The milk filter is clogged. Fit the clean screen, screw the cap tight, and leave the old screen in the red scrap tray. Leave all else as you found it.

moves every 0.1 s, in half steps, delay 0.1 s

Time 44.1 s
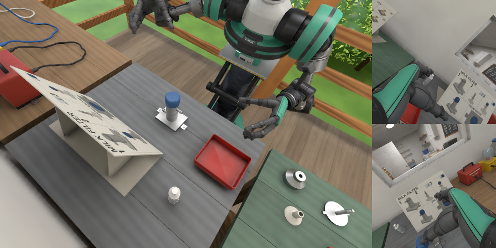C557 R481577392516547413402499481096t515488623i521606624m504606625r487607622l472604602e483618494 L554600328402519503504504600096t515512623i521394624m504394625r487393622l472396602e654651387

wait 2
Ri501500500r500489501l500498501
Ri502500500m501500500r500458494l502476507
Ri502500500m502500500r502437467l506446496
Rm502500500r503450448l507439468
Rl505462455
Rl501489465
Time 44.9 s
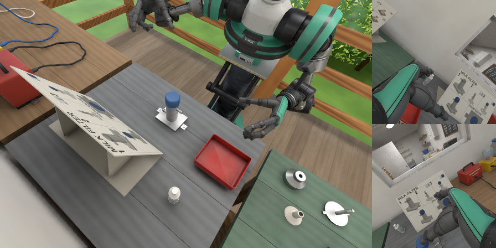C557 R481577392516547413402499481096t515488623i523606624m506606625r490540580l478541586e483618494 L554600328402519503504504600096t515512623i521394624m504394625r487393622l472396602e654651387

Rl500500486
Rr500500495l501500495
Rl501501496 Lm500502500
Rr500501497l500501497 Li498500500m500519499r500511501l500502501
Li496500500m500544485r500542494l502524507
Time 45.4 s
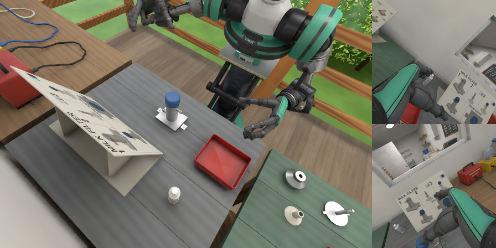C557 R481577392516547413402499481096t515488623i523606624m506606625r490540567l479539560e483618494 L554600328402519503504504600096t515512623i521394624m504395625r487393622l472396602e654651387

Li495500500m502555462r502563467l506554496
Lm502541456r503550448l507561468
Li498500500m502517469r502523457l504537454
Ll502511464
Lm500501494l500500487
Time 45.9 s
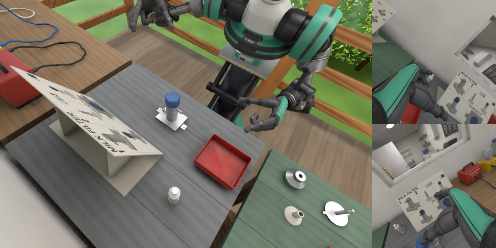C557 R481577392516547413402499481096t515488623i523606624m506606625r490541566l479539559e483618494 L554600328402519503504504600071t515512623i516395624m506456579r490460572l478462569e654651387

Lm500500496r500500498l501500498
Lr500500498l501500498 B503499500
Lr500500498 B511498499
Lr500500498l500500498 B521496498
B527495498
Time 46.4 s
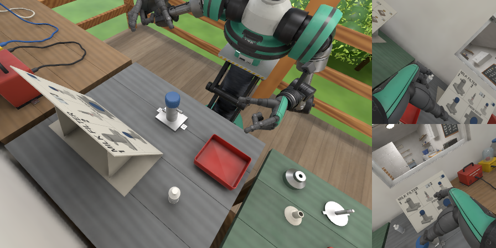C557 R480576391516546413402499481096t515488623i523606624m506606625r490541566l479539559e481618493 L554600327402519503504504600072t515512623i515395624m506456575r490461569l479462561e653651386

Lr500499499 B528495498
Lr500499499l500499499 B523496498
B514498499
hold
Lr500500499
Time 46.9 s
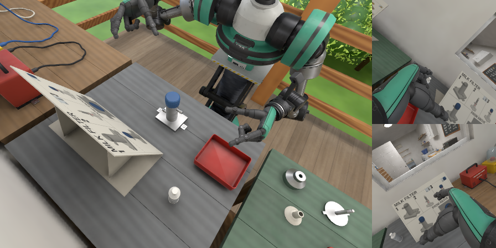C557 R469577382516547413402499482096t515488623i523606624m506606625r490541566l479539559e472618485 L542601317402520504505504600072t515512623i515394624m506456575r490460567l479461560e643651377

hold
hold
hold
hold
R502498502
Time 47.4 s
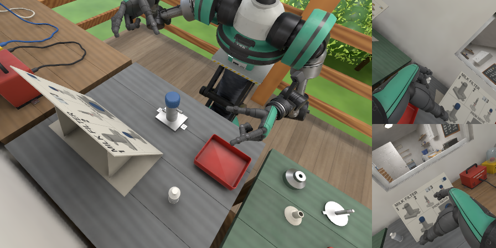C557 R470577382516547413402499482096t515488623i523606624m506606625r490541566l479539559e472618485 L543600318402520504505504600072t515512623i515394624m506456575r490460566l479461560e643651376

hold
hold
hold
R509508492508506497500t500501500m500499500 L503500495500500488500t500495501i500504501
R519514484517514493500t500502501i500498501m500498500 L509500492500500478500t500493501i500507501
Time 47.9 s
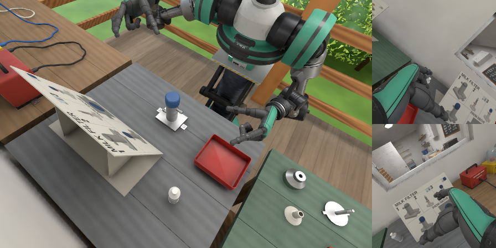C557 R470577382515547413402500482096t515488623i523606624m506606625r490541566l479539559e471616485 L543601318402520504505504600071t515512623i515395624m506456575r490460566l479461560e643650375

R525518481523520492500t500505501i500496501m500497500r500500499 L512500490500502469500t500492501i500508501
R525524479527524491500t500502501i500498501 L512500488500502465500t500492500i500509500
R526524477529524491500e473458409 L510500488499502464500t500488500i500512500
R528524477529522491500t500501500i501499500m500498500e481456408 L510500488499502462500t500495501i500506501
R527520479527520491500t500501500e484444426 L510500490499502464500t500481500i500519500m500500497r500499498l500500498
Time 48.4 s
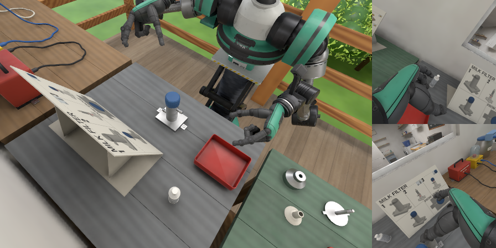C557 R477583377504565424401510504096t515491624i523603625m506603625r490540566l479539559e463601466 L546602315413549505507502600049t515497624i516411625m506456575r490460566l479461560e645640358

R527520479525518491500t500502500i500499500m500499500e485414454 L511500492500502467500t500496500i500505500m500500499r500499500l501500500
R525520481525520491500i500499500m500498500e490392469 L509498492499502474500t500493499i500507499r500500501l500500501
R523520482525520491500e501384471 L507498493500500478500t500493500i500504500m500500502
R525522479527520491500t500503501m500499500e510392464 L506500497501500484500t500494499i500509499m500500501r500500499l500501500
R527522479527522491500t500501500i500499500m500498500e520402452 Lt500501500i500501500r500500499
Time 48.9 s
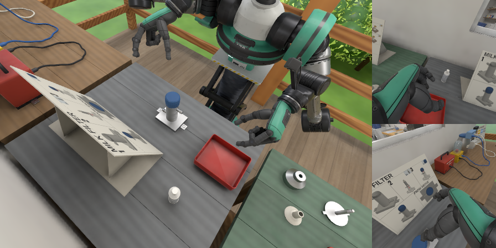C557 R483589372497579439404514523092t515493624i524600625m506601625r490540566l479539559e461580457 L549603313427569506508500600032t515487625i515422625m506456574r490460566l478461560e643633349

R526522477529522491500t500503500m500499500e528416444 Lt500499500i500501500r500501500l501500500e500496498
R526524477528522489500t500510501i500496501m500495500r500500499l500500499e534426443 Lt500492499i500507499m500500499r500501500
R528524477526524489500t500502500i500497500m500497500r500500501l501500500e538440440 Lt501476495i502523495m500500497r500499498l500499498
R526522475527524491500t500508501i500496500m500495500r500500499e541454436 Lt500499500i500499500m500500501r500499500l500499500
R526524475529522491500t500498499i500501499m500499500r500500501l500500501e545462435 Lm500500501l500500501
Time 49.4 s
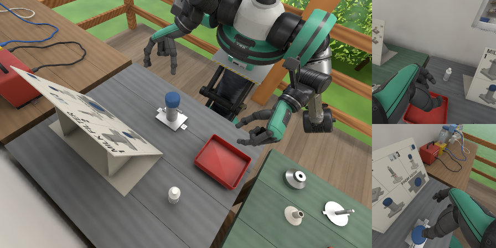C557 R490597367493593463413513547081t515501625i524597626m506597625r490540565l479539559e469558442 L549603313430571506509500600014t515475623i516434624m506456573r490460565l479461559e643631347

R526526475526522489500t500501500i500501500m500499500e550464438 Lm500500502l500501501
R526524475526522489500t500506500i500497500m500496500r500500499l500500499e554468439
R526524475527522491500t499500500i500499500m500499500r499500500l501500500e556478439 Lt500501500
R524522477525520491500t500505500i500497500m500497500r500500499l500500499e555486443 L500498500
R519520482519516492500t500496499m500501500r500500501l500500501e547488457
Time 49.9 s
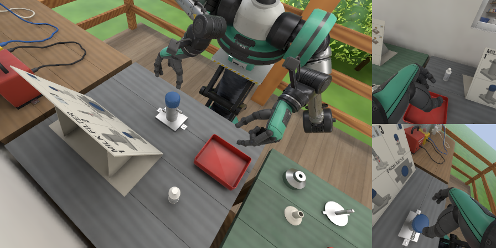C557 R498605360497600492428504569075t515504625i524595626m506593625r490540565l479539559e486549422 L549603313430571506509500600024t515481624i516426625m506457574r490459566l478461560e643631347

R512512488511512496500i500499500e531494472
R505504495e514498487
Rt500498500
hold
hold
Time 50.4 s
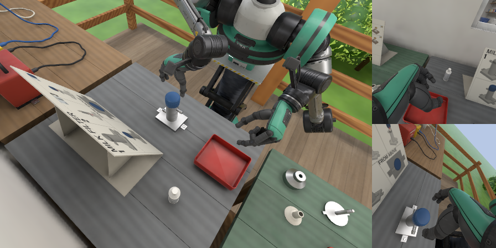C557 R500607358499600500433500575078t515501624i524593626m506593625r490540566l479539560e491548418 L549603313430571506509500600024t515481624i516426625m506457574r490459566l478461560e643631348

R500522500502500498500t500503500m500499500e504500497
R500546502t500509501i500497500m500496500r500500499l500500499e507500495
R502560502t500502500i500499500m500499500r500499500e502510491
R500562500500498500500t500511500i500494500m500494500r500500498l500500498e496520489
R500554500t500500499i500499500m500498500r500500501l501500500e494520491
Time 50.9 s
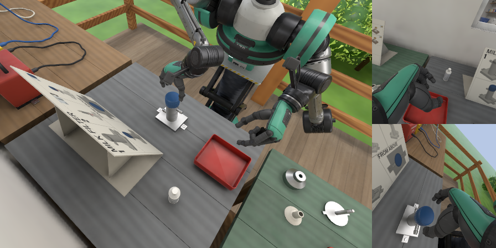C557 R500615358500600500433500574071t515506625i524592626m506591625r490540566l478539559e492549417 L549603313430571506509500600024t515481624i516426625m506457574r490459566l478461560e643631347

R500540502t500505500i500494500m500493500r500500501 L500500500
R500522502t500507500i500490500m500489500r500500501
R500506500t500511500i500489500m500488500
Rt500503500i500490500m500495500
Rt500499500i500499500
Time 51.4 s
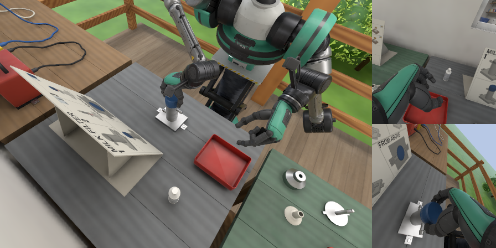C557 R500625358500600500433500574051t515514625i524580626m506580626r490540566l479539559e491553415 L549603313430571506509500600024t515481624i516426625m506457574r490459566l478461560e643631348

R500500502500498500500t501515498i499493499m500492498r500500498l500500499
R502500500500496500500t502532493i499487498m500485496r500500497l500500498
R502498500500484500500t503540488i498481496m500481494r500500497l500500497
R500498500500468500500r500500497
R498498500500448498500t502540487i498478495m500479493r500500497l501501497
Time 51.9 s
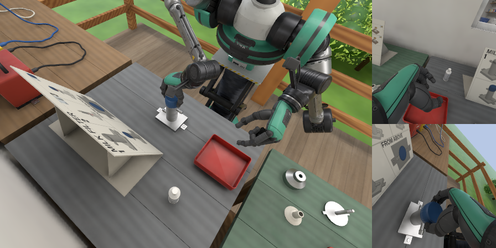C557 R500625359501600501426500568047t518516624i523579625m506578625r490540563l479539557e490552416 L549603312430571506509500600024t515481624i516426625m506457574r490459566l478461560e643631348

R498498500498430498500t499539487m500479494r500500497e485476531
R498498500498412500500t496537488i499479495m500481494r500500497l501501498
R498498498498400500500t495534490i499482496m501483495r500500497l500500498
R500498498498394498500t495530492i499485497m501485496l500500498e458484571
R502498502498394498500t497527494i499487498m501487497r500501498
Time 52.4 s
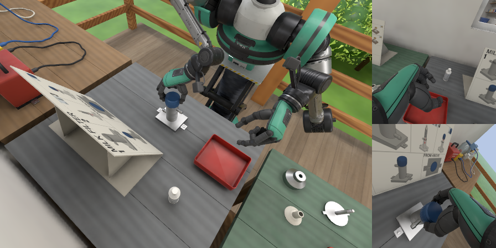C557 R500625358501600501400501498047t515515624i523578625m506577625r491540559l479540553e482546429 L549603312430571506509500600024t515481624i516426625m506457574r490459566l478461560e643631348

R502498502498394498500t500524495i499489499m500488497l500501499e449506587
R502498502497394496500t500522496i499490499m500488498l500501499
R502498502497394496500t501521497i499491499m500489498r499501499e450530593
R502498502497396496500t501523495i499489498m500488497l500501499
R502498502498404498500t501526494i499487498m500486496r499501499e468536571
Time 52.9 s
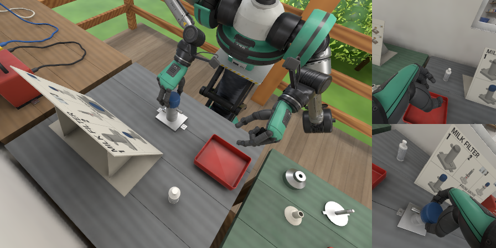C557 R500624358500600501440501420048t514515624i524578625m506578625r490541557l479541552e471550448 L549603313430571506509500600024t515481624i516426625m506457574r490459566l478461560e643631347

R502498502497412496500t502528493i499486498m500484496r500501499
R500496500497416496500t503532491i498484497m500482495r500502499
R500496500497420496500t504534491i498483497m500481495
R500496500498422498500t504533491
R500496500498418498500i498484497m500482495
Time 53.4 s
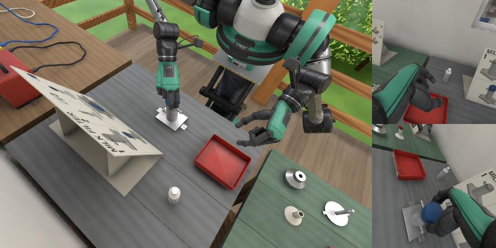C557 R500625359500600501519501402048t513516624i524578625m506578625r490543556l478542551e465561460 L549603313430571506509500600024t515481624i516426625m506457574r490459566l478461560e643631347

R500496500498414498500t503530493i498486498m500484496
R500496500498408498500t502528494m500485496e498534456
R502496500498400498500t502526494i499487498
R502496500498394498500t501525495i499487498m500486497
R500496500498394498500t501524495i499488498m500487497e524518408
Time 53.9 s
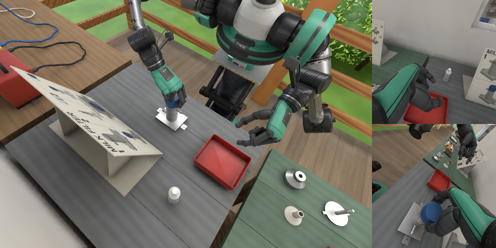C557 R500625358500600501590500457048t515515624i524578626m506578625r490543556l478542551e464574445 L549603313430571506509500600024t515481624i516426625m506457574r490459566l478461560e643631348

R502496502498394498500
R502496502498394500500t501523495e541506405
R502496502498392500500t501525495m500486496
R502496502500392500500t502527494i498487498m500485496e554496417
R500496502500402502500t501515498i499493499m500492498
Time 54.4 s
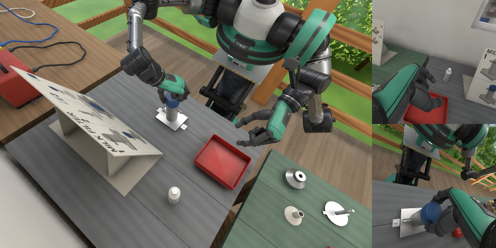C557 R500624358502600499585499553048t515515624i524578626m506578626r490543556l478542551e475575422 L549603312430571506509500600024t515481624i516426625m506457574r490459566l478461560e643631348

R500496502500418502500t500501500i500499500m500499500e540488452
R500496502500442502500t499499500i500501500m500501500e529480470
R498498500500472502500t499499500i500502500m500502500
R498498500t499499500i500502500m500503500
Rt499499500i500502500
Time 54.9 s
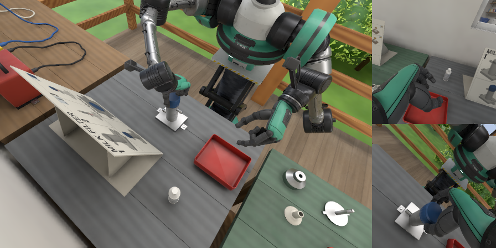C557 R500624358502600500546499589052t516513625i524580626m506580626r490543556l478542551e481573416 L549603313430571506509500600024t515481624i516426625m506457574r490459566l478461560e643631348

Ri500501500
Rt499494500i500505500m500505500r500499502l500499501
R500500502500498502500t500491500i500508500m500508500r500497503l501497503
R500500502500508502500t500493500r500499505l500498505
R500498500500534502500m500504499r500499503e488498512
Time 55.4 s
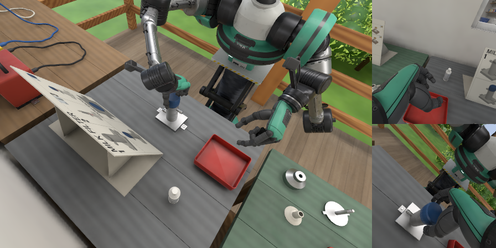C557 R500624359501600500548499588069t515505625i524588626m506588626r490541559l479539554e481573416 L549603313430571506509500600024t515481624i516426625m506457574r490459566l478461560e643631348

R500498500502562500500r500500502l500500502
R498500500502586500500r500499505l501500502e462500548
R498500502500598500500
R500498502500602500500e451492578
R500496502502602500500i499500500r500500502l500500502
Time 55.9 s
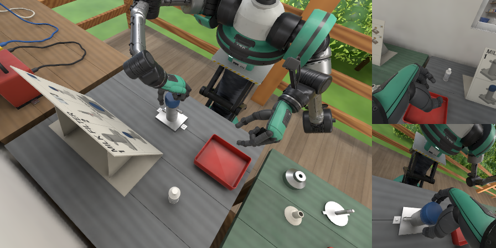C557 R500624358500600501596500529071t515504625i524589626m506590625r490540565l479539557e471572429 L549603313430571506509500600024t515481624i516426625m506457574r490459566l478461560e643631347

R500496500502604500500r500500501
R500498500500604500500l500500502e468486591
R498498502500602500500
R500498502500600500500e489470581 Le498500500
R502498502500598500500
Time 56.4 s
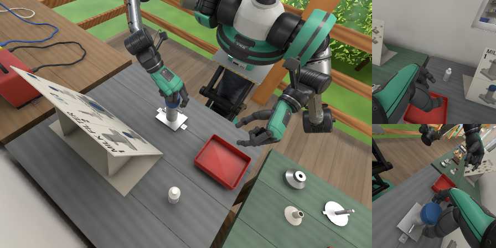C557 R500624359500600502584501446071t515504625i523589626m506590625r490540566l478539559e464569448 L549603313430571506509500600024t515481624i516426625m506457574r490459566l478461560e643631347

R502498500498592500500e507450552
R502498500498584500500
R502498500500578500500
R502500502502576502500e522446500
R500500502502574502500e511476492
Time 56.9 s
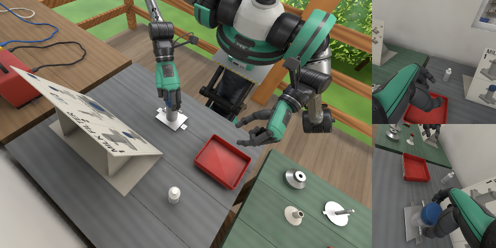C557 R500624359501600501511501401071t515504625i523589626m506590625r490540566l478539560e468553459 L549603313430571506509500600024t515481624i516426625m506457574r490459566l478461560e643632347

R500500500500572502500e499504484
R500500500502582502500e505500462
R500500500502594502500
R500500498503602504500
R500500498503604504500e546464410
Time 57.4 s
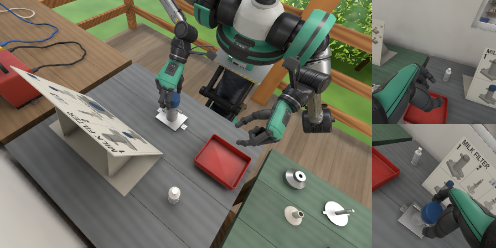C557 R500624359502600500435501424071t515504625i523589626m506590625r490540566l478539560e472550448 L549603313430571506509500600024t515481624i516426625m506457574r490459566l478461560e643632347

R502498500503602504500
R500498500505602503500
R500500500504602501500e552496415
R502500500504602501500e553500423
R502500502504604501500e550506432
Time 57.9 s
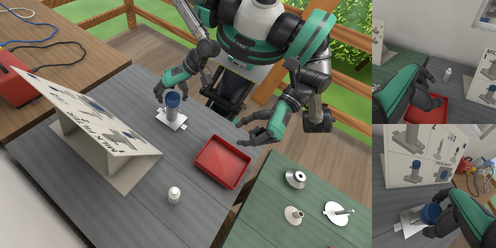C557 R500624358501600499400501500071t515504625i523589626m506590625r490540566l478539560e482547430 L549603313430571506509500600024t515481624i516426625m506457574r490459566l478461560e643631348

R502500502504602501500i500501500m500499500
R502498500504590501500t500504500i500497500m500496500
R502500500504572499500t500505500i500496500m500495500e519518470
R500500502502544500500t500510500i500490500m500490500
R500500502500516500500t500509500i500491500m500495500
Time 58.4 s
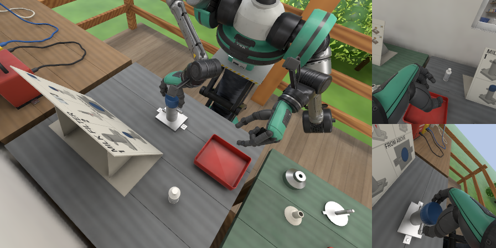C557 R500624358500600501432500574060t515509625i523584626m506584625r490540566l478539560e492551415 L549603312430571506509500600024t515481624i516426625m506457574r490459566l478461560e643631348

Rt500503500i500497500m500495500
R500500500500496500500t500499500i500500499m500499500
R500498500500476500500t500512499i500494499m500494499r500500499l500500499
R500498500500452498500t502528495i499485498m500487497r500500497l501500497
R500498502498426498500t503538489i499480497m500481495
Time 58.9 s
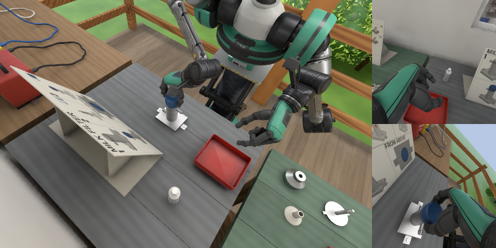C557 R500624358500600501424500566050t515515625i523579625m506579625r490540566l478539559e491550416 L549603312430571506509500600024t515481624i516426625m506457574r490459566l478461560e643631348

R500498502498404498500t502532491i499483497m500484495r500500497l501501497e475472549
R500498500498392498500t501528493i499484497m500485496r500500497l501500498
R500498500498390498500t500520496i499488498m500489497r500500497l500500498e456484571
R500498500498390498500t500514498i499491499m500492499r500500497l500500498
R502498502498392498500t500510499i499494500m500494500r500500497l500500498e447504589
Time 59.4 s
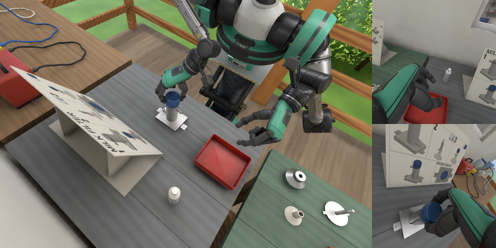C557 R500624358501600501402501478048t515515624i524578625m506578625r490540561l479540555e483545429 L549603313430571506509500600024t515481624i516426625m506457574r490459566l478461560e643631348

R502498502498392498500t500508499i499495500m500496500l500501498
R502498502497390496500t500505500i499496500r500501498e450532595
R502498502497396496500t500504499m500497499r500502499
R502498502497404496500t501503499i500497499r499502501l500500501
R502498502497410496500t501504499i500496499r499501502l500500502e476538549
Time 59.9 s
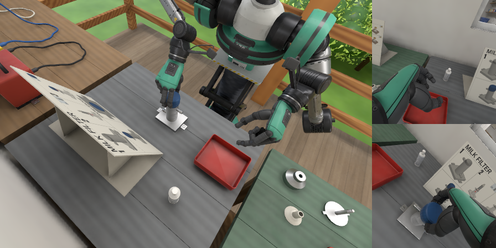C557 R500624358500600501475501403050t515514624i523579626m506579625r490542558l479541553e468554456 L549603313430571506509500600024t515481624i516426625m506457574r490459566l478461560e643632348

R502498500498414498500t501507499i500494499m501494499
R502496500498418498500t502512499i500492499m501492498
R500496500499420496500t502517498i499490499m500490498r500500498l500500499
R500496502500418498500i499491499m500491498r500501497l500501498
R500496502498414498500t502514499i499493500m500493499
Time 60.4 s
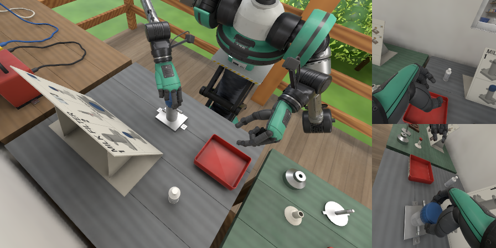C557 R500624358500600501544501410049t515514624i524578625m506578625r490542559l478541554e464563459 L549603312430571506509500600024t515481624i516426625m506457574r490459566l478461560e643632347

R500496502498404498500t501511499m501494499r500501498l501501498
R500496502498394498500t501509499i500494499m501495499e507532428
R502498500498390498500t500506500i500495499m500495499
R502498500498390498500t500505500i500496499m500496499r500500501l500499501e529516401
R500498502498390498500t500504500r500499502l500499502
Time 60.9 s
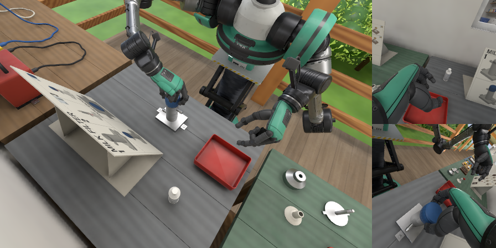C557 R500624358501600501599500483050t516514625i524578625m506578626r490543556l478542551e465573444 L549603312430571506509500600024t515481624i516426625m506457574r490459566l478461560e643631348

R500498502498390500500t500506500e546504406
R500498500498388500500t500509499i499495500m500495499
R500500500498392502500t500508499i499496500m500496499e553494425
R500500502498408502500t500502500i500498500m500499500
R498500500500430502500t499499500i500501500m500501500e536480463
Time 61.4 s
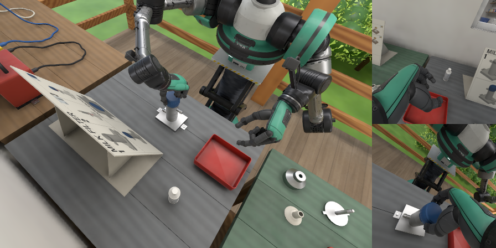C557 R500623359502600500561499579050t517513625i524578626m506577626r490542559l478541553e479575418 L549603313430571506509500600024t515481624i516426625m506457574r490459566l478461560e643631348

R498500500500460502500t499499500i500502500m500502500
R498500500501486504500t499499500
hold
R498500500
Rt500497500i500503500m500503500
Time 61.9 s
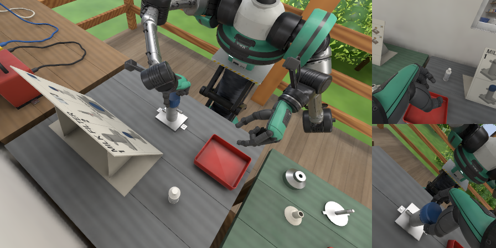C557 R500623359501600501546499589054t516511625i524580626m506580626r490542559l478541553e482572415 L549603313430571506509500600024t515481624i516426625m506457574r490459566l478461560e643631348

Rt499492500i500508500m500511500r500500502l500500502
R500500500500502500500t499493500i500508500r500500503l500499504
R500500500500524500500m500506500r500500504
R500500500500550502500l501499503e480498524
R498498502500576502500i500501500r500500502l501499503
R500498502500594500500r500500502e454496561
